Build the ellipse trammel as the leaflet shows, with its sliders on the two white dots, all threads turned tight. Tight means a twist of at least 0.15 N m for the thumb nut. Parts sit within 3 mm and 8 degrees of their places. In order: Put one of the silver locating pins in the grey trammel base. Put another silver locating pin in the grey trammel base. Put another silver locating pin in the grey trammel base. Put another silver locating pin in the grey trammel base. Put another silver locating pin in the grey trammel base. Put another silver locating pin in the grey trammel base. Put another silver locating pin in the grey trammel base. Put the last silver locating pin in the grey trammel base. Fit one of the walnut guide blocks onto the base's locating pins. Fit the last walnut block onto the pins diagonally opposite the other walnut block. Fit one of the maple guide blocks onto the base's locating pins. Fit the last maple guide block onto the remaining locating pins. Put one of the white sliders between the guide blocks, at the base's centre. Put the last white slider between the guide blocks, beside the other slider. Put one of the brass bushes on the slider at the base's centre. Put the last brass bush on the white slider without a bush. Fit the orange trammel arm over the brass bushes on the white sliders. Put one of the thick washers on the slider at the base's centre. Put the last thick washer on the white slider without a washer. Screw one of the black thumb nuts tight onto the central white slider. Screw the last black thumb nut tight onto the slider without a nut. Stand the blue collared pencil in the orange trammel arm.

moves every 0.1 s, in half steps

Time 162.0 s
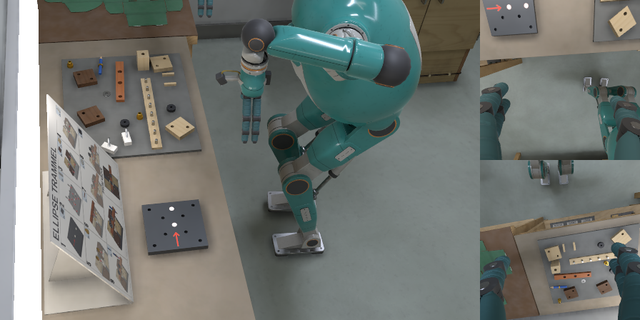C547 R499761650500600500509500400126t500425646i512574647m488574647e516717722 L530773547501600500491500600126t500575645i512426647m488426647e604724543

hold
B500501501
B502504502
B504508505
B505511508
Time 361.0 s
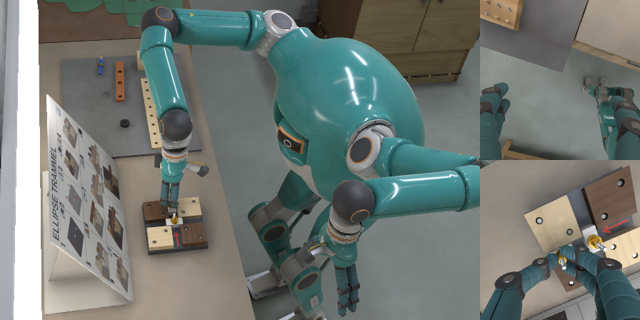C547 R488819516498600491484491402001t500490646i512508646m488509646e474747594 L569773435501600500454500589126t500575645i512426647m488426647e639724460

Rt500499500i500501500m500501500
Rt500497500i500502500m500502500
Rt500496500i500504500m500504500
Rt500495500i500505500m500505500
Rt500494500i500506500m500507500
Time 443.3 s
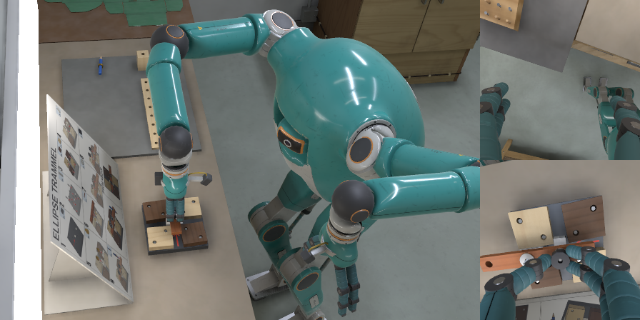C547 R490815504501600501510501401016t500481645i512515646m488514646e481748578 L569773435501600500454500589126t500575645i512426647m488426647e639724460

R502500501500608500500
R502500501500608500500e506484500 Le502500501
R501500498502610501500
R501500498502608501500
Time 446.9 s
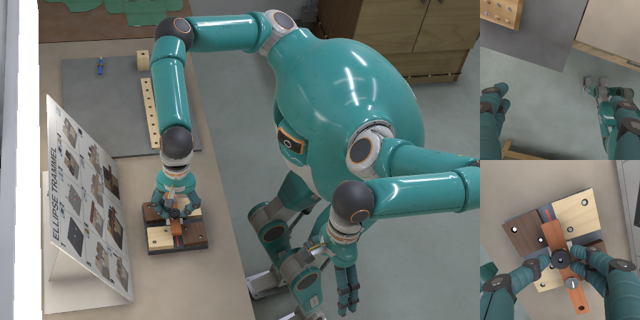C547 R491815504500600499400500498025t500478645i512521646m488521646e484741577 L569773435501600500454500589126t500575645i512426647m488426647e639724460

R500500500500386500500
R499502502500386500500e494514500
R499500502498388499500
R499498502498388499500
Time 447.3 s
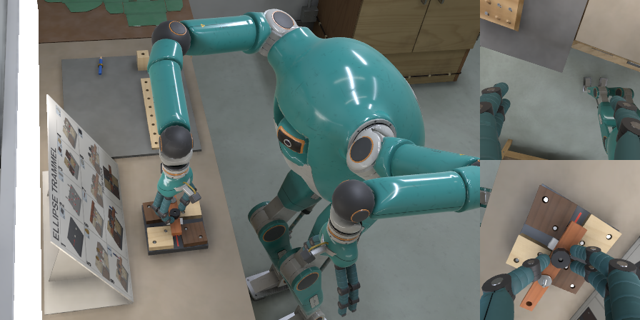C547 R491815504501600500436500423025t500478645i512521646m488521646e482745578 L569773435501600500454500589126t500575645i512426647m488426647e639724460

R499502502500386500500e494518498
R498500499500386500500
R500500497500386500500e498512499
R497500500500386500500
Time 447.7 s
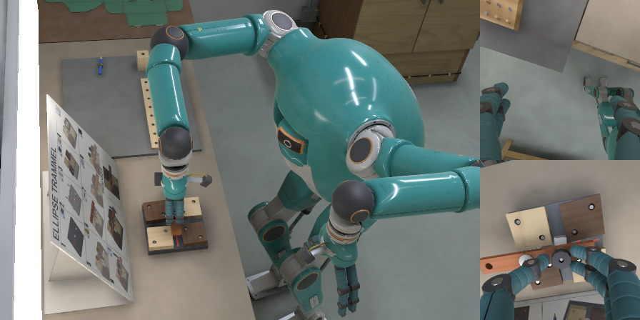C547 R490815504500600501518501402025t500478645i512521646m488521646e481749578 L569773435501600500454500589126t500575645i512426647m488426647e639724460

R498500499500386500500
R498500499500388500500e498512499
R498500499498388499500
R498500499500386500500e500508497
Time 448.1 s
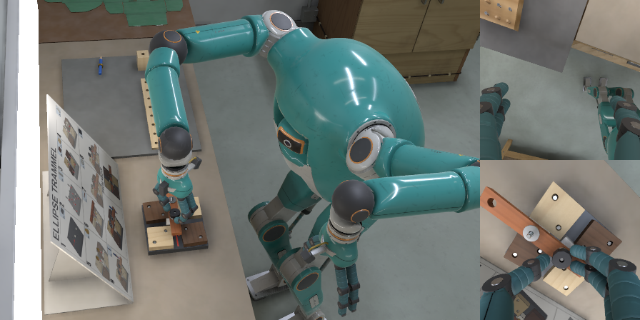C547 R490815504500600501586500449025t500478645i512521646m488521646e480752577 L569773435501600500454500589126t500575645i512426647m488426647e639724460

R498500499500386500500
R501500498500386500500e500508497
R501502498500388500500
R501500498500386500500e500502500
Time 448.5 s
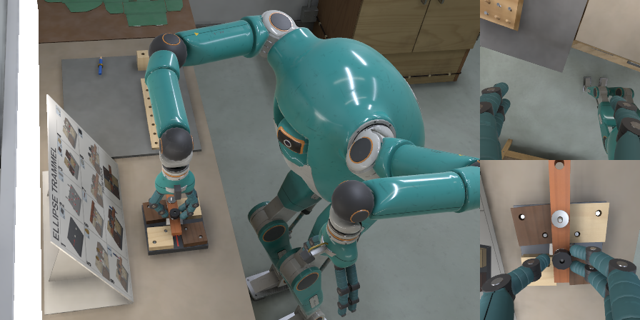C547 R490815503499600501595500533025t500478645i512521646m488521646e480754577 L569773435501600500454500589126t500575645i512426647m488426647e639724460

R501500498500386500500
R501498498500412500500t500505500i500496500m500495500
R500500500500458500500
Rt500505500i500496500
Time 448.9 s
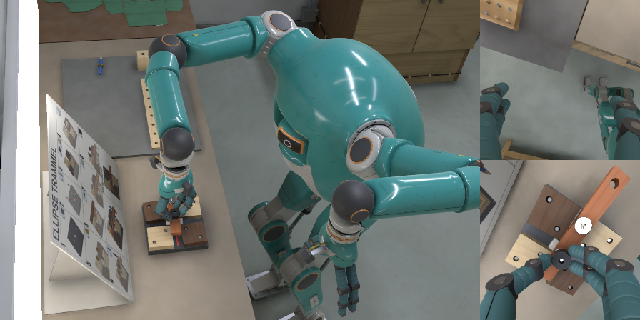C547 R490815503499600501566500575019t500482646i512518646m488518647e480755577 L569773435501600500454500589126t500575645i512426647m488426647e639724460

Rt500499500i500496500m500501500
Rt500499500i500496501
Rt500505498i500498499m500496498
Rt500515495i500493497m500489497
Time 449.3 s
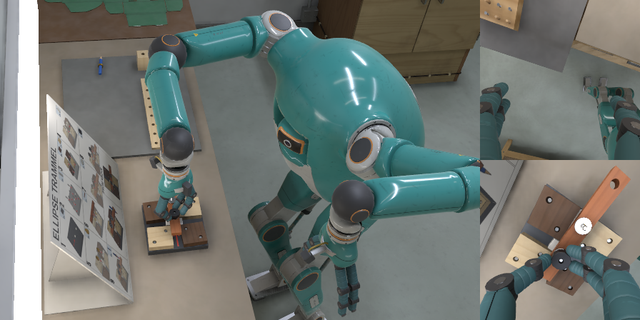C547 R490815503499600501567500575018t500482645i512516647m488518646e480755577 L569773435501600500454500589126t500575645i512426647m488426647e639724460

Rt500516494i500492496m500489496
R500500500500526500500t500516494i500490496m500488496
R500500500500570500500t500516493i500489495m500486495e502492501
R500500500500600500500i500489496
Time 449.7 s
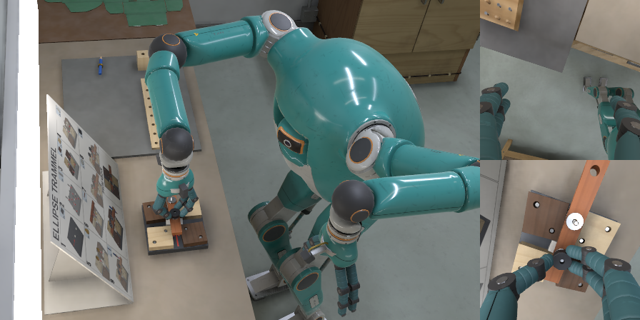C547 R490815503499600501583500556015t500484645i512516646m488518646e480754577 L569773435501600500454500589126t500575645i512426647m488426647e639724460

R499500502500608500500t500517493i500488496m500485495
R499500502500610500500t500519491i500486495m500483494e500492503
R499500502500610500500t500521490i500484494m500482493
R500500500500610500500t500521489m500482493e502488501
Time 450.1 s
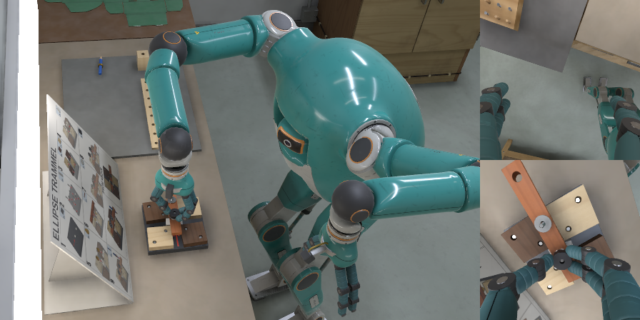C547 R490815503500600501594500467014t500485645i512515646m488517646e480753577 L569773435501600500454500589126t500575645i512426647m488426647e639724460

R500500500500610500500
R500500503502586501500
R500500500500542500500
hold
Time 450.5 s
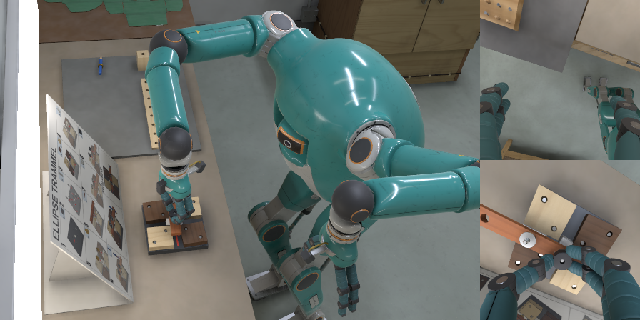C547 R490815504500600501567500425014t500485645i512515646m488517646e481751577 L569773435501600500454500589126t500575645i512426647m488426647e639724460

hold
hold
hold
R502500501502542501500e503490500
R503500503502586501500
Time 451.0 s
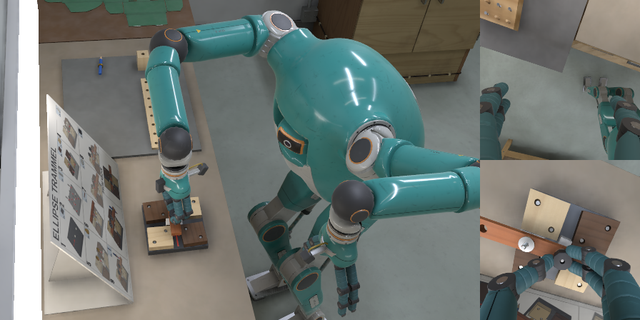C547 R490815504500600501549501413014t500485645i512515646m488517646e481751577 L569773435501600500454500589126t500575645i512426647m488426647e639724460

R504502501500600500500e503486500
R504500501500602500500
R506500500500602500500
R506502500500602500500e503488497
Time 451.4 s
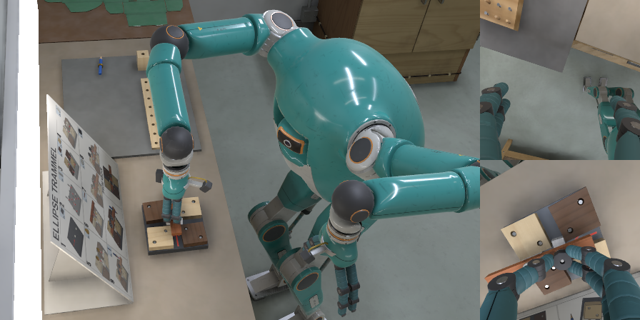C547 R491815504501600500474500403014t500485644i512515646m488517646e481748578 L569773435501600500454500589126t500575645i512426647m488426647e639724460

R504502498500602500500
R504500498500600500500e507486495
R503500497501602498500
R503502497501602498500e508486494
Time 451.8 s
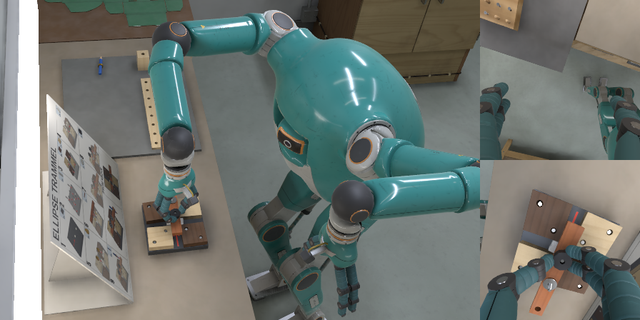C547 R492815503501600500414501449014t500485644i512515646m488517646e482745577 L569773435501600500454500589126t500575645i512426647m488426647e639724460

R501502496500602500500
R501502496502602501500
R501502496502602501500e512480495
R501502496500594500500t500520491i500485493m500481492
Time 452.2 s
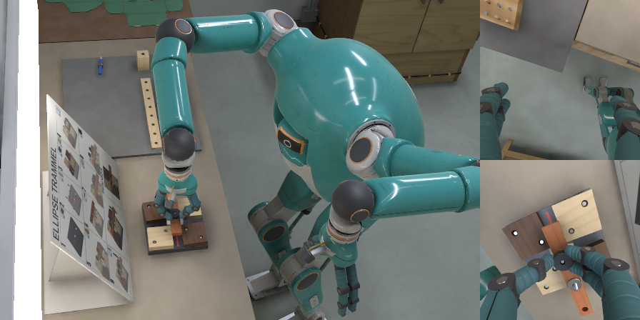C547 R491815503499600500402500522013t500485644i512514646m488518646e485741576 L569773435501600500454500589126t500575645i512426647m488426647e639724460

R501502498500560500500
hold
hold
hold
hold
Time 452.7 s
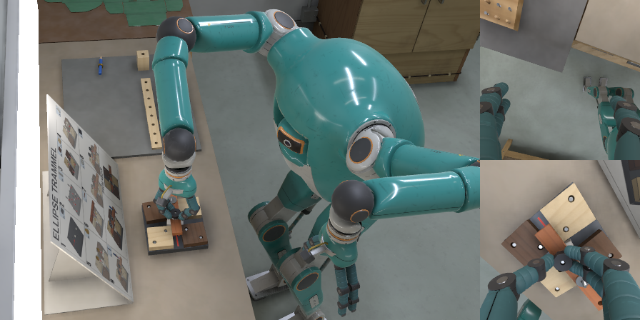C547 R491815502499600500408499538013t500485645i512514645m488518646e485740576 L569773435501600500454500589126t500575645i512426647m488426647e639724460

hold
R500500500498480499500
R500502500498456499500
R500502500500446500500
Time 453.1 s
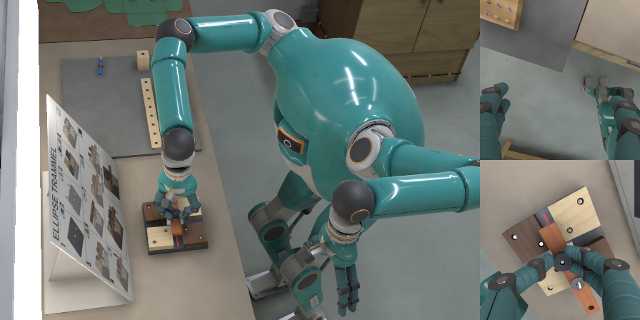C547 R492815503500600499401500517013t500485645i512514645m488517646e484741576 L569773435501600500454500589126t500575645i512426647m488426647e639724460

R500502500500450500500t500515493i500490496m500485494
R500502500500470500500t500505498i500496499m500495499e499502502
R499502502500490500500t500499500i500501500m500501500
Rt500498500i500502500m500502500
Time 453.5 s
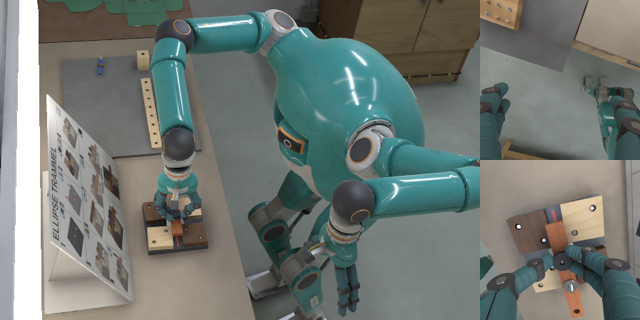C547 R492815503500600499400500498016t500483645i512515646m488519646e484742576 L569773435501600500454500589126t500575645i512426647m488426647e639724460

Rt500497500i500503500m500503500
Rt500497500i500503500m500504500
R498500499i500503500
Rt500498500
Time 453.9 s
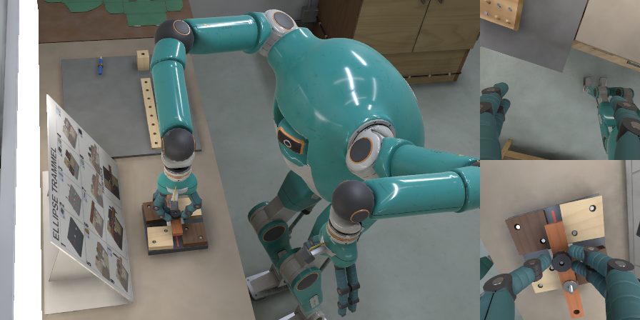C547 R491816503500600499400500498023t500480645i512519646m488522646e484742576 L569773435501600500454500589126t500575645i512426647m488426647e639724460

Rt500498500i500502500m500499500
Rt500497500i500502500m500499500
Ri500502501
Ri500502501
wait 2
R500500503
R499498504t500503500i500496500m500496500
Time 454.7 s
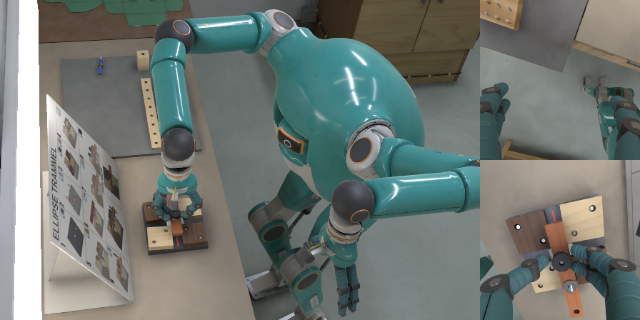C547 R492815503500600499400500498027t500477645i512522647m488522646e484742576 L569773435501600500454500589126t500575645i512426647m488426647e639724460

Rt500509500i500495500
Rt500504500i500495500m500496500
Rt500504500i500495500m500496500
Rt500499500i500499500m500495500
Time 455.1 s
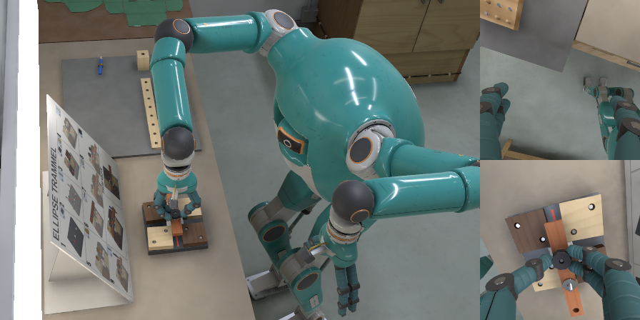C547 R491815503500600499400500498018t500482645i512517647m488518647e484742577 L569773435501600500454500589126t500575645i512426647m488426647e639724460

Rt500502499i500498499m500499499
Rt500506498i500497498m500498499
Rt500509497i500495498m500497498
Rt500508498
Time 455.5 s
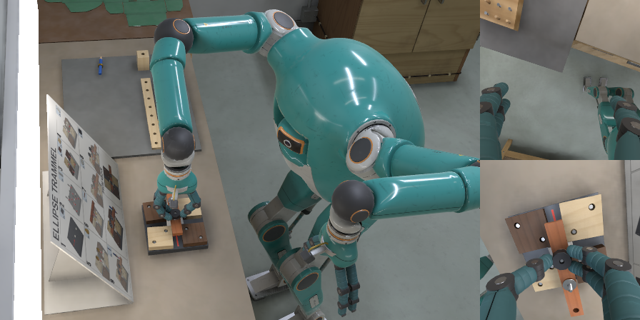C547 R491815503500600499400500498016t500483645i512517646m488517646e484742577 L569773435501600500454500589126t500575645i512426647m488426647e639724460

Rm500495499
R497500500t500505499i500496499m500496499
Rt500501500i500499500m500499500
Rt500499500i500501500m500501500
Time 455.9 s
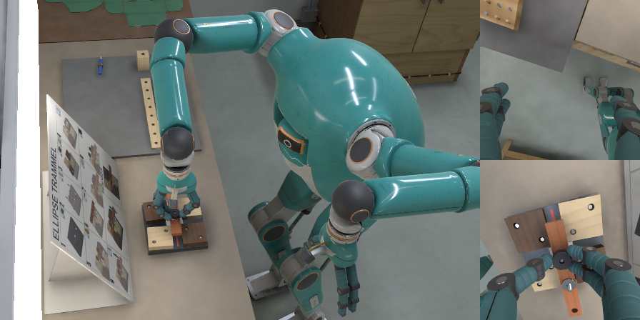C547 R491815503500600499400500498018t500482646i512518647m488518646e484742577 L569773435501600500454500589126t500575645i512426647m488426647e639724460

Rt500498500i500502500m500502500
Rt500497500i500503500m500504500
Ri500503500
Rt500497500m500502500
Ri500502500
Rt500498500
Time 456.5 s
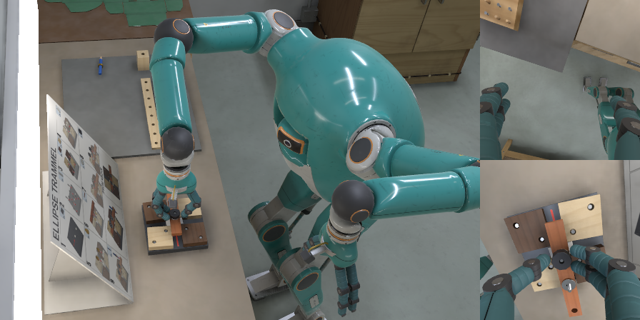C547 R491815503500600499400500498026t500478646i512521647m488521646e484742577 L569773435501600500454500589126t500575645i512426647m488426647e639724460

hold
Rt500499500
Rt500499500
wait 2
R500482500500498500500t500499500i500501500m500501500
R500464506500494500500
R498454524500484500500
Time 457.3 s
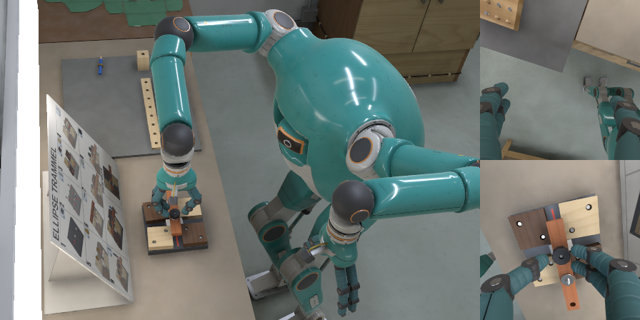C547 R491811504500600499400500496028t500477646i512522647m488522647e484740578 L569773435501600500454500589126t500575645i512426647m488426647e639724460

R495458546500472500500
R494472566500464500500e476474561
R493488579501462498500e474480570
R492498583501462498500
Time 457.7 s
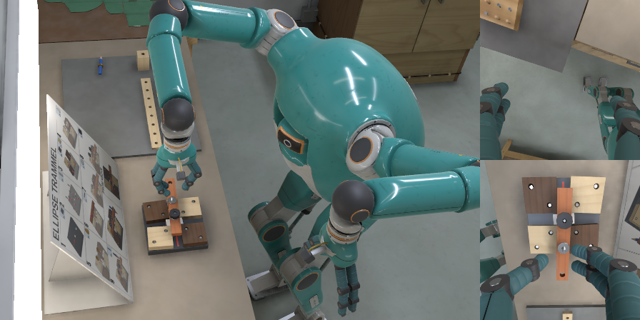C547 R490805517500600499404500472029t500476646i512522647m488522647e479735591 L569773435501600500454500589126t500575645i512426647m488426647e639724460

R491502582500462500500
R491504582500462500500
R491506584503464500500
R492506583503464500500
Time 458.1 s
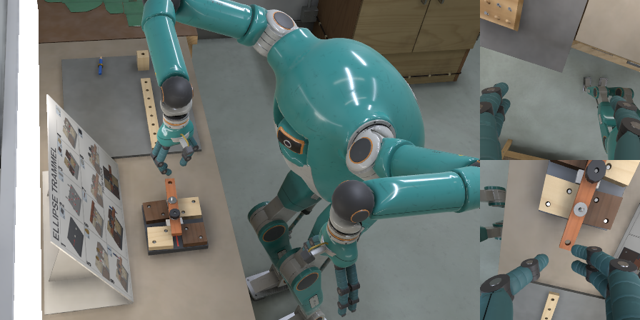C547 R488806535500600500416500446029t500476646i512522647m488522647e474736609 L569773435500600500454500589126t500575645i512426647m488426647e639724460

R491506582501462498500e492500580
R491506582501462498500
R492506583500462500500
R492506583502462501500
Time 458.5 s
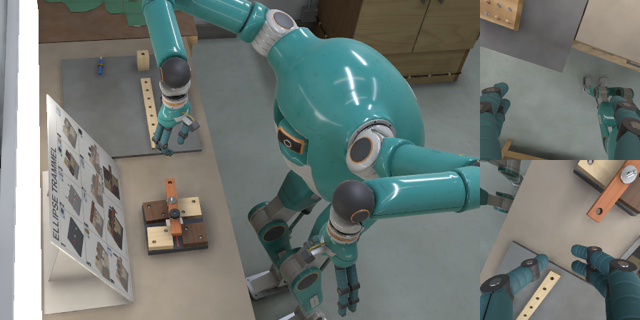C547 R486807554500600500435500424029t500476646i512522647m488522647e472737627 L569773435500600500454500589126t500575645i512426647m488426647e639724460

R491504582502462501500
R492506583501464498500
R491506584501464498500
R489504583500462500500e529508586
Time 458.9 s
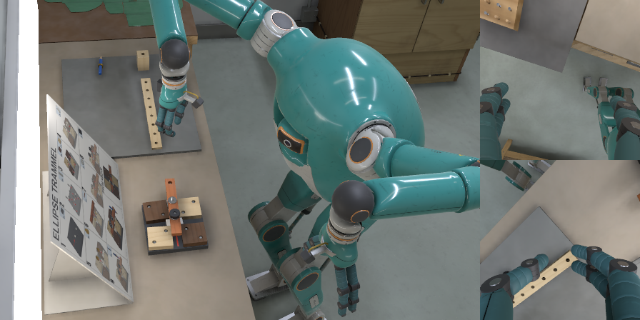C547 R484808572500600500459500409029t500476646i512522647m488522647e476740646 L569773435500600500454500589126t500575645i512426647m488426647e639724460

R492506583502462501500e536502584
R493506581503462500500
R493506581501462498500
R491510582501462498500
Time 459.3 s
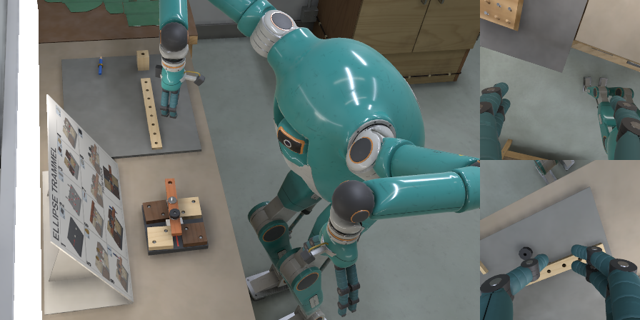C547 R483809590500600500488500401029t500476646i512522647m488522647e485742665 L569773435500600500454500589126t500575645i512426647m488426647e639724460

R490516579502462501500
R492528567502464501500
R497540553501468498500
R497542529500480500500
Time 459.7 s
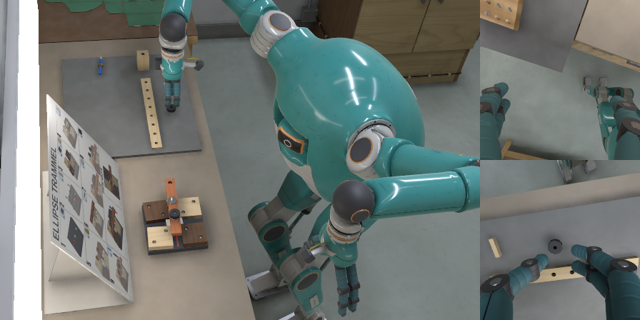C547 R481815605500600500514500401029t500476646i512522647m488522647e495745678 L569773435500600500454500589126t500575645i512426647m488426647e639724460

R498536511500490500500
R499520502
hold
hold
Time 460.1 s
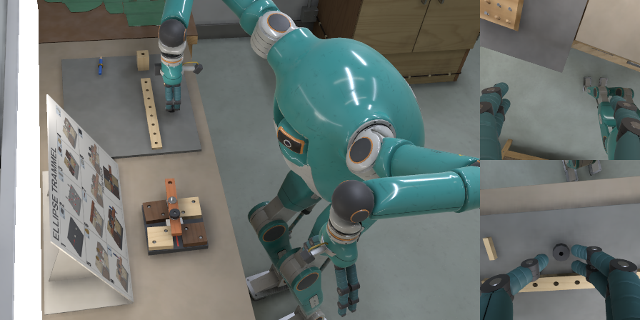C547 R481820607500600500519500402029t500476646i512522647m488522647e496746679 L569773435501600500454500589126t500575645i512426647m488426647e639724460

hold
hold
R500512500
R500524500
R500524500
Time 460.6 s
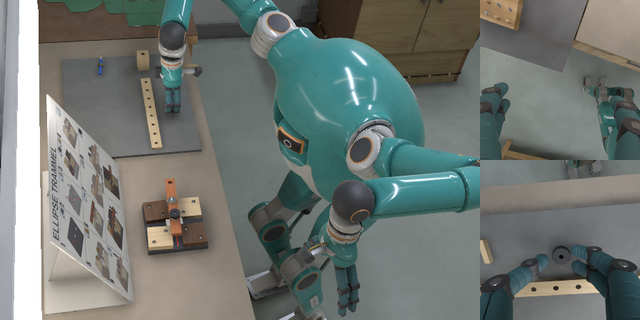C547 R481824607500600500519500402029t500476646i512522647m488522647e495746678 L569773435501600500454500589126t500575645i512426647m488426647e639724460

R501518498
R500510500
R502504501
hold
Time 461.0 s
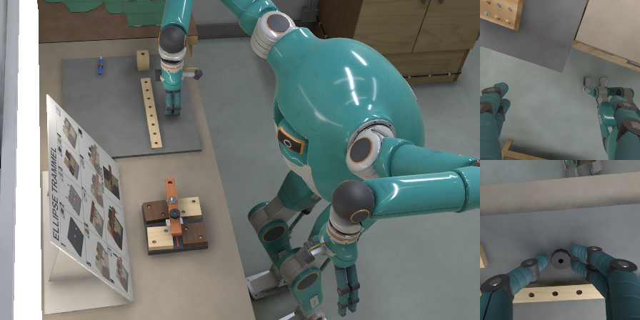C547 R481825607500600500519500402029t500476646i512522647m488522646e494747678 L569773435501600500454500589126t500575645i512426647m488426647e639724460

Rt500504500i500496500m500496500
Rt500505500i500495500m500495500
Rt500505500i500495500
Rt500505500i500495500m500495500
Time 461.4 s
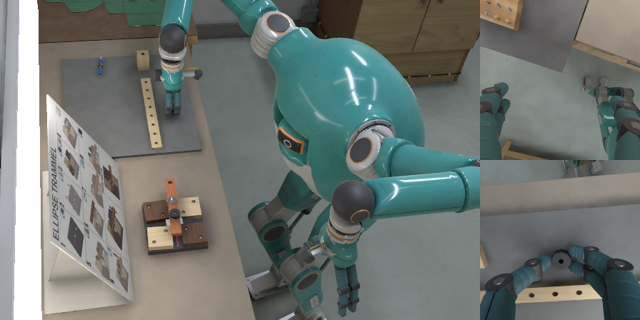C547 R481825607500600500519500402020t500481646i512519647m488518647e494747678 L569773435501600500454500589126t500575645i512426647m488426647e639724460

Rt500505500i500495500m500495500
Rt500501500i500495500m500498500
Rt500502499i500499499
Rt500505498i500497499m500496499
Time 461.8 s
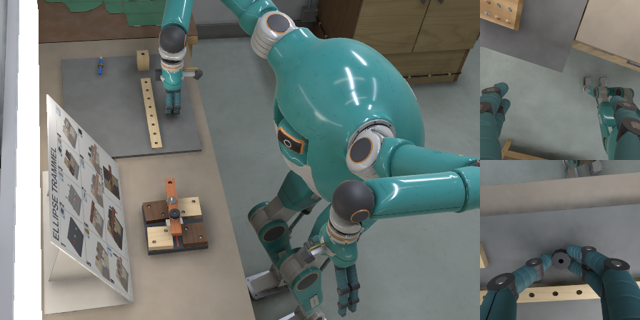C547 R481825607500600500519500402018t500482646i512516647m488517647e494747678 L569773435501600500454500589126t500575645i512426647m488426647e639724460

Rt500509497i500495498m500494498
Rt500510496i500493497m500493497
hold
Rt500509497m500492498
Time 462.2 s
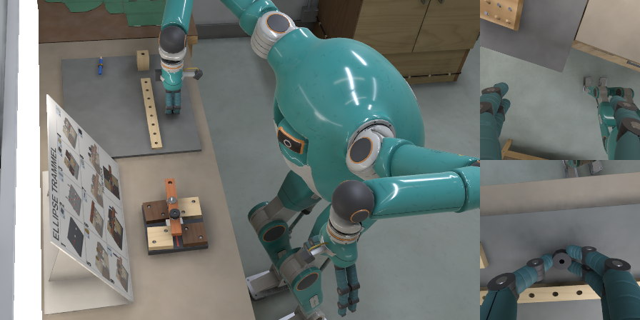C547 R481825607500600500519500402015t500484645i512516646m488517646e494747678 L569773435501600500454500589126t500575645i512426647m488426647e639724460

Ri500493498
hold
hold
R500492500
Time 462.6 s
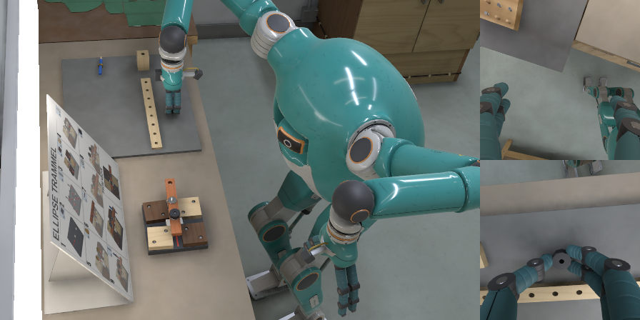C547 R481825607500600500519500402015t500483645i512516646m488516647e494747678 L569773435501600500454500589126t500575645i512426647m488426647e639724460

R498480499500496500500
R500464494500484500500
R502454486500470500500
R503454463500452500500
